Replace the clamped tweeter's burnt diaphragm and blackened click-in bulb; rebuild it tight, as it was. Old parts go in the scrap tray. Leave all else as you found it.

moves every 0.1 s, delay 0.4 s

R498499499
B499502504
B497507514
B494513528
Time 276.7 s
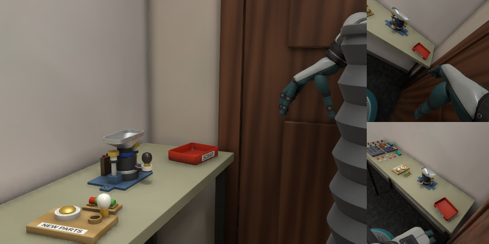C511 R576539474500600500415500552096t515488623i521606624m504606625r487607622l472604602e671500436

B491520542
B487525554
B485530564
B484532570
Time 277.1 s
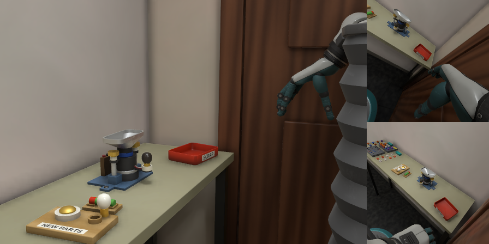C511 R572539471500600499413500549096t515488623i521606624m504606625r487607622l472604602e669500435

B483534574
B482534575
B482533573
B484530567
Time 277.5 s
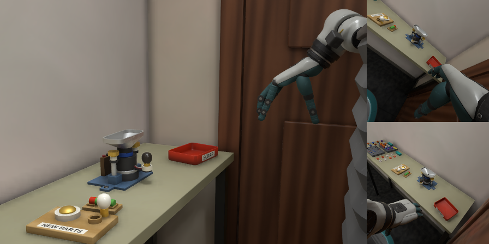C511 R555539451500600500405500532096t515488623i521606624m504606625r487607622l472604602e657500434

B486527559
B489523549
B492517536
B495510522
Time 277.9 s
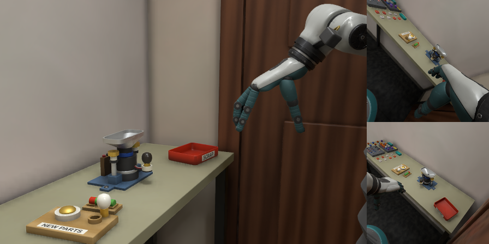C511 R540539424500600500401500511096t515488623i521606624m504606625r487607622l472604602e643500431

hold
hold
hold
hold
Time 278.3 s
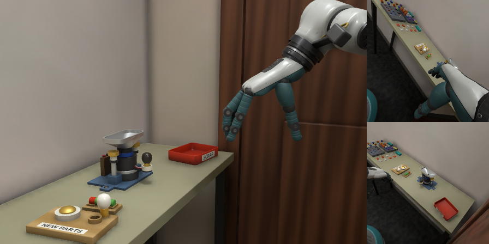C511 R535539409500600500400500500096t515488623i521606624m504606625r487607622l472604602e636499428

hold
hold
hold
hold
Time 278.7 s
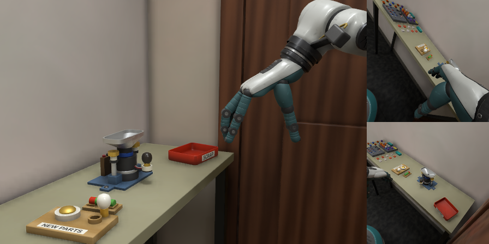C511 R535539410500600499400500500096t515488623i521606624m504606625r487607622l472604602e637500427

hold
Rt501500500i500501500
Rt520512503i501507497m500504500r500501500
Rt550542495i502517492m500514497r499509497l499502499
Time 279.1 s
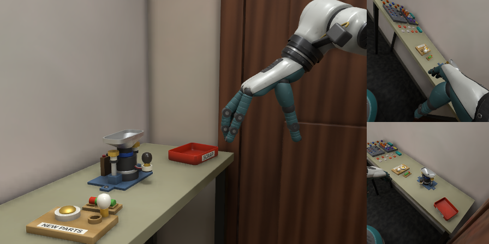C511 R535539409500600500400500500096t515488623i521606624m504606625r487607622l472604602e637500427

Rt559572477i504532479m500534488r498516493l495508495
Rt536589458i505530478m500534485r496530483l491514489
Rt496580455m501529482l490515486
Rt478550471r497520484l493510490
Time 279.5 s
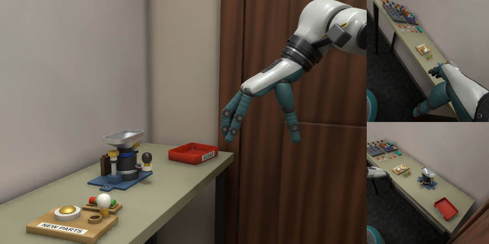C511 R535539409500600500400500500096t536500625i522611622m504611625r487609621l472605602e637500427

Rt481521489i500504495m500508492l496506493
R499499498t494501502i496491508m499493506r499503497l499502497
Rt496485510i491462522m499453522r500478514l500490507
Rt488471513i491430523m500408505r504426516l506453517
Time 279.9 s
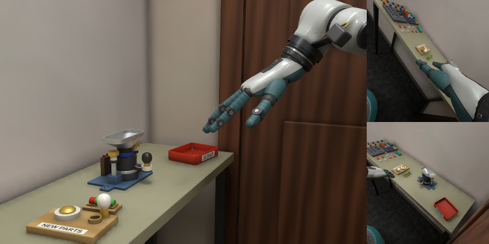C511 R535539409500600500400500500031t567597577i526637604m505649606r483639604l462619590e637500427

Rt476459507i495428513m502406466r507402481l514424495
Rt469458496i499447500m503440452r507424454l515432467
Rt477470493i501474496m502481466l518466456
Rt486484496l507494473
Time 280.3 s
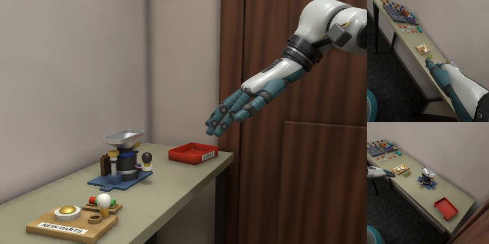C511 R535539409500600500400500500000t554589586i518603625m503603626r483616616l462606599e637500427

Rt495495497m500499494r500499493l501500491
R497499499t498498498i500497499m500500496r500500495l500500497
R493499501500502500500t498498499i500499500
R487499504500504500500t498498499
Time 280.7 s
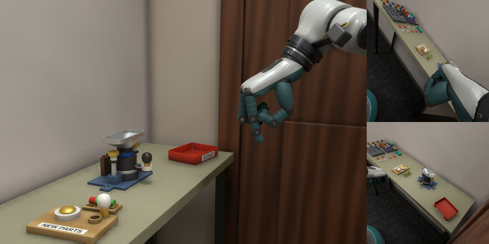C511 R535539409500600500400500500000t525548582i517551625m506544579r490540571l478539562e637500427

R476499510500508500500i500499500
R466499515501511500500
R457499520501514499500
R453499522500516499500
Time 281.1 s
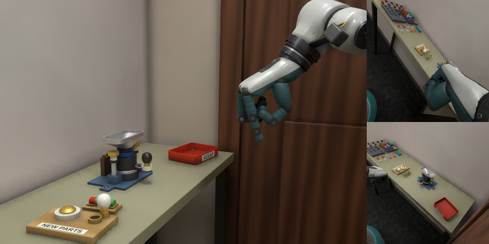C511 R533539410500600499400500502000t522545581i517549625m506544575r490540567l478539560e634501427

R452499523500517500500
R452499523501517500500
R452499523501516500500
R452498523501516501500
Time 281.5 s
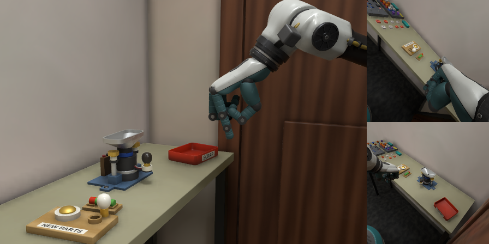C511 R517539418501600499402501521000t521545580i517548624m506544575r490540566l478539560e617511422

R452498524501516501500
R453499524501516500500
R453499524501517500500
R453499523501517501500
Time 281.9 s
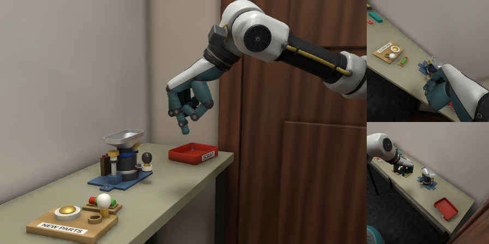C511 R496539429500600499410501543000t521545580i517548624m506544575r490540566l478539560e594516416

R453498524501517501500
R454499523501516500500
R458498521501514500500
R465499518501512501500
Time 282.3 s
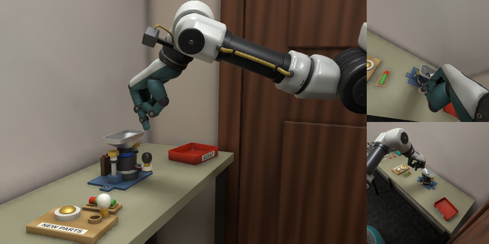C511 R477539439501600499423501563000t521545580i517548624m506544575r490540566l478539560e572513410

R475499513501509501500
R486498508501506501500
R495498503
hold
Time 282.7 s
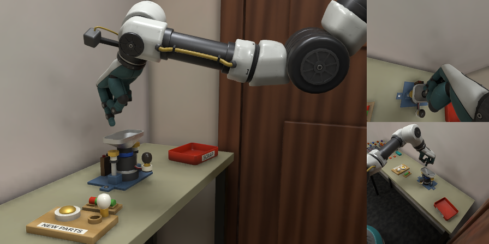C511 R459539448501600499437501578000t521545580i517548624m506544575r490540566l478539560e551503407

hold
hold
hold
hold
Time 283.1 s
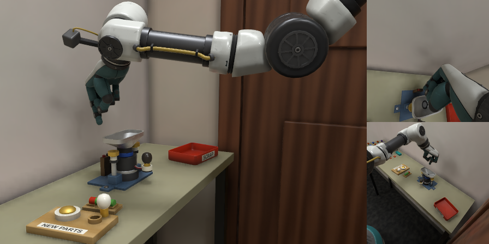C511 R455539450500600500441500581000t521545580i517548624m506544575r490540566l478539560e546499406

hold
R502497498
R502496498
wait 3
R502502499
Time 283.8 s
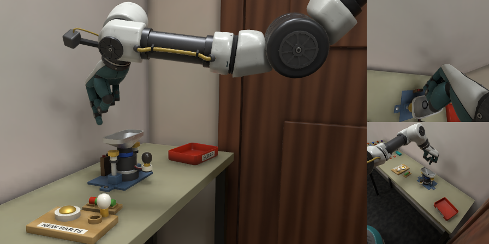C511 R455539450500600500441500581000t521545580i517548624m506544575r490540566l478539560e546500406

R502507498
R503514497
R504517496
R504515496
R503510496
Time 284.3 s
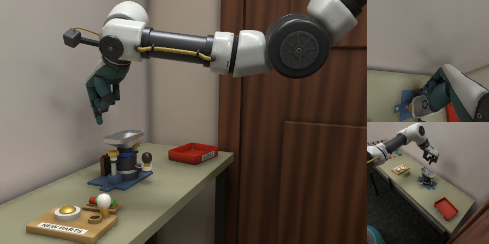C511 R455540450500600500441500581000t521545580i517548624m506544575r490540566l478539560e547500406

R504504491
R508500483
R516498477
R526499474
